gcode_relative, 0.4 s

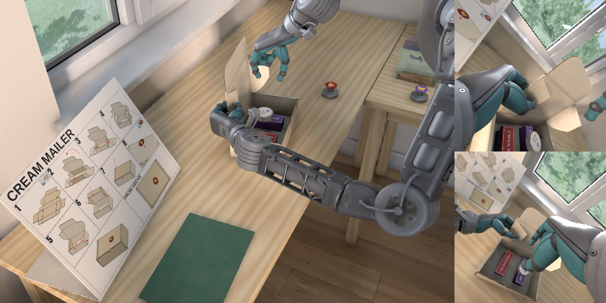R 425 24 230, -1 0 -100, 99 -12 -1, 25, tips 15 19 125, 15 75 125, 7 44 74, -10 40 66. L 515 44 140, -10 -98 -15, -99 9 12, 3, tips 15 -38 123, 21 -55 125, 5 -56 125, -12 -56 122. Base. Camera 320 1049 873, 16 -74 -66, -98 -19 -2

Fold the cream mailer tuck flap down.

T1 G91 G1 X84.8 Y-3.7 Z54.4 A0.0 B-0.4 C0.0 S24.7
T2 G91 G1 X0.0 Y0.0 Z0.0 A0.0 B0.0 C0.0 S0.0
